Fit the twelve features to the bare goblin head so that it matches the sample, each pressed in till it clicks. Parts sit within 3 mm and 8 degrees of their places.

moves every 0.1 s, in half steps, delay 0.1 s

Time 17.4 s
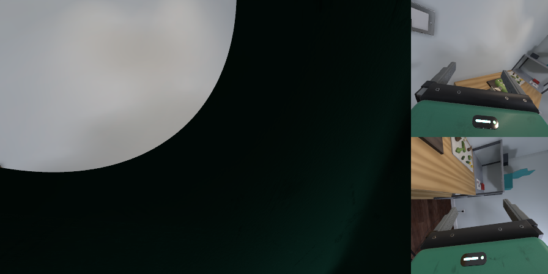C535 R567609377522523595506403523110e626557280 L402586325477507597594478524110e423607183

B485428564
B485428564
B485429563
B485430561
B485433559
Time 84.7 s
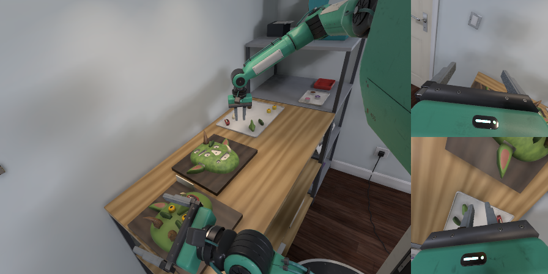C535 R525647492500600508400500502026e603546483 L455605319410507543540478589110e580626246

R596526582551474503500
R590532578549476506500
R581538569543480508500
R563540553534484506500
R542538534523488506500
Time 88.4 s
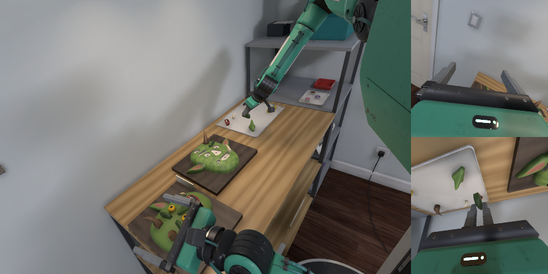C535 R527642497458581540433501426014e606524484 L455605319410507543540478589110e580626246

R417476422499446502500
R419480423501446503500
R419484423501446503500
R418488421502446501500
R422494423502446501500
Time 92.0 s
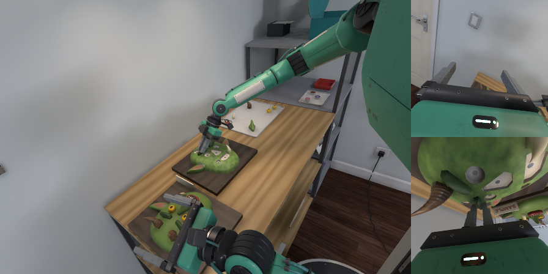C535 R472657445451582471552501415014e583576471 L455605319410507543540478589110e580626247

R502510497
R501502498
R502498497
R502494497
hold
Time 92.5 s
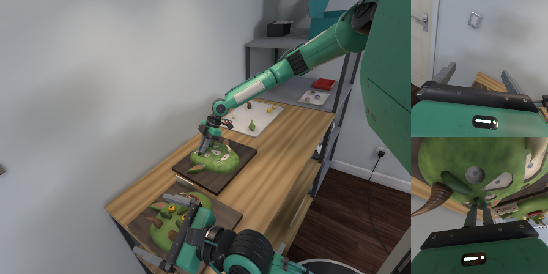C535 R472657445451583471552501415014e584576471 L455605319410507543540478589110e580626247

hold
R501492498500500500510
R501492498500500500507
hold
hold
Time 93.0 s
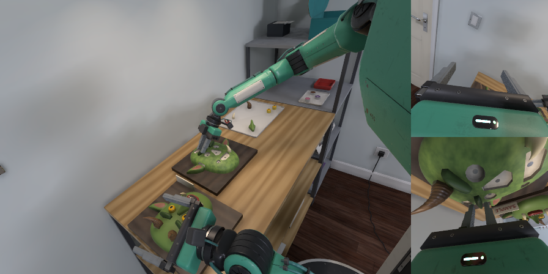C535 R471656445452583471552501415021e584576471 L455605319410507543540478589110e580626246

R503490499
R505470503501500498500e499480512
R514450519504498493500e501462520
R524438543509494487500
R538444572516490477500
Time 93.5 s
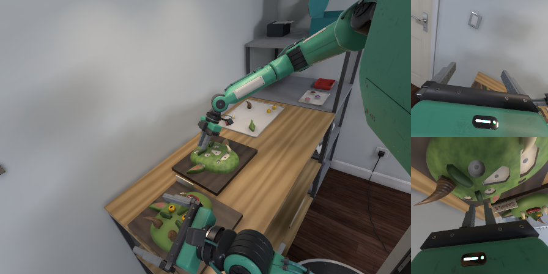C535 R473650447454584473553501415021e584571474 L455605319410507543540478589110e580626246

R551460595520488470500
R559476612524486465503
R560490618527486463500
R561502621529486464500
R562510622529486464500
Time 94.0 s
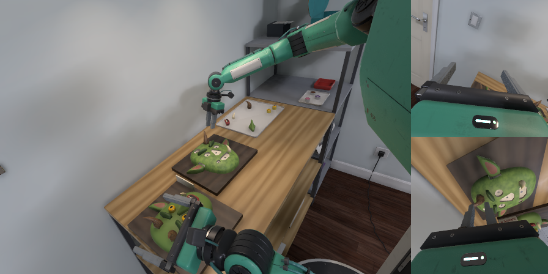C535 R486641474481597487562501421024e585559479 L455605319410507543540478589110e580626246

R562516619531486465500
R561520621532486466500
R559526620533486469500
R557530619535486470500
R557536616535486470500e463518487
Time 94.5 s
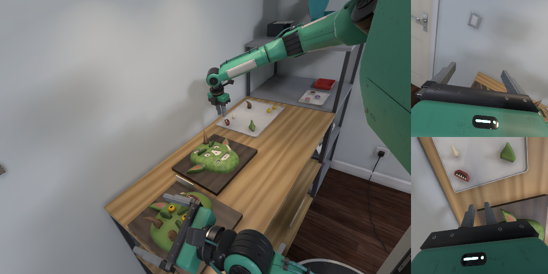C535 R503646507513598513572500430024e580559478 L455605319410507543540478589110e580626246

R552542608532488474500
R545544598530488477500
R538544576525490481500
R526540551518492488500
R515536527511496495500
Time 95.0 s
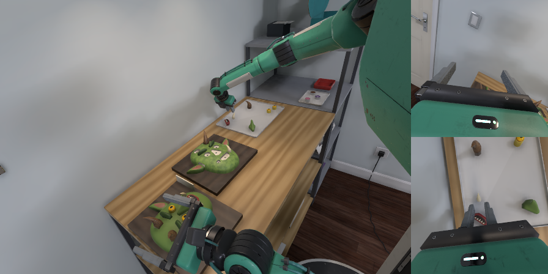C535 R516657536532586541578500438024e570566473 L455605319410507543540478589110e580626246

R509526511507498497500
hold
hold
hold
hold
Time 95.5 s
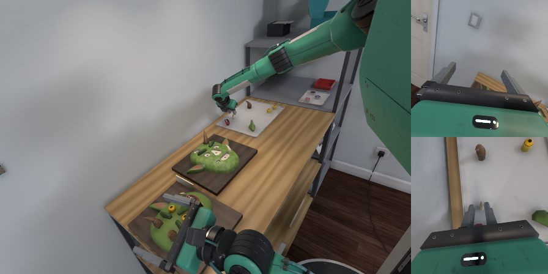C535 R518663540534582545580500440024e567571470 L455605319410507543540478589110e580626246

R503500499500502500500
R506504502500504500500
R506508499500504500500
R506510499
R504512498
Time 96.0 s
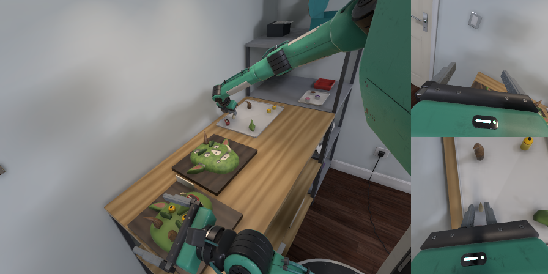C535 R519665540535582544578500438024e565572469 L455605319410507543540478589110e580626246

R504514498
R504512498500502500500
R501508498
R499504497
hold
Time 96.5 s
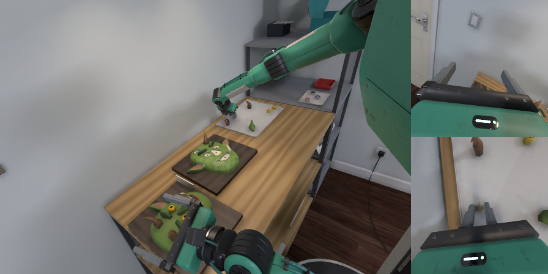C535 R519669540536582544578500437024e561575466 L455605319410507543540478589110e580626246

hold
R502496497500500500476
hold
R502498497
hold
hold
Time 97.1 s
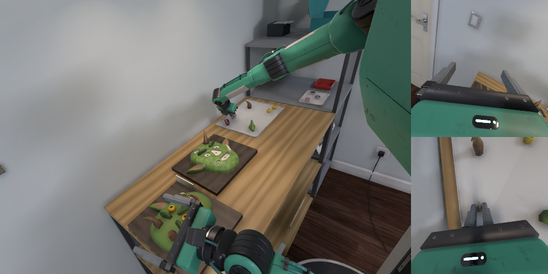C535 R519669540536582544578500437014e561575465 L455605319410507543540478589110e580626246

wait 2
R500478493500496500500
R498460482500492500500
R496446463500484500500
R487440441500472500500
R481442414500460500500
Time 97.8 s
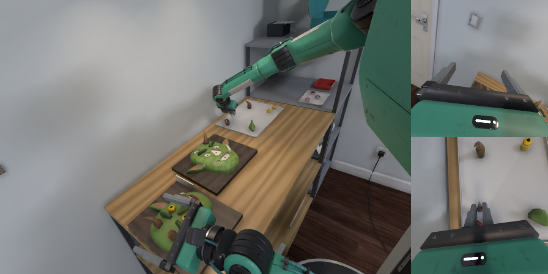C535 R517661535531582548584500445014e570570472 L455605319410507543540478589110e580626246

R477448395499452502500
R473456387499450502500e540454522
R469462382498446499500
R468470379498444499500
R470476376500444500500
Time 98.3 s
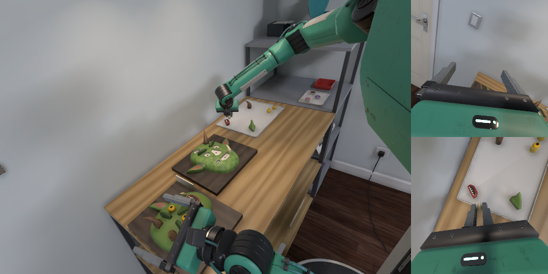C535 R510649506507582557599500489014e584556480 L455605319410507543540478589110e580626246

R469478375499444502500
R469482375499444502500
R470486373500442500500
R469490375500444500500
R470494373500442500500
